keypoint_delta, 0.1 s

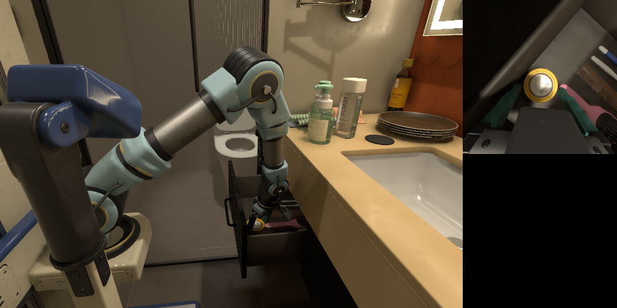R 87 618 706, -16 95 27, 76 -6 65, 80. Camera 1117, -1 42 91, 100 1 0

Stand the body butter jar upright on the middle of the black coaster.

R500506501500500500500499500
